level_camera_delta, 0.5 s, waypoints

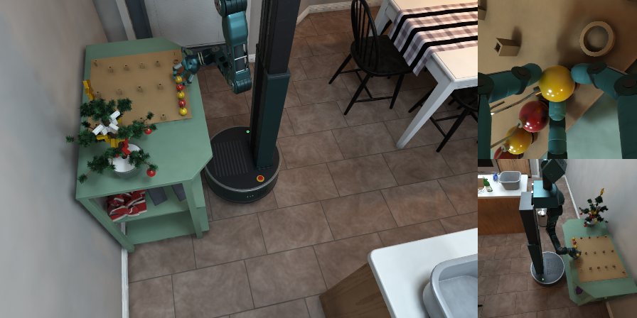R -286 1191 1242, -64 76 -13, 74 65 15, 34, tips 0 -27 152, 21 12 153, -22 13 153. Base. Camera 2048, 2 85 53, 100 -2 0

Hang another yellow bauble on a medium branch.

R500486500501499499485t500508498i488493495m512493495 B500500500
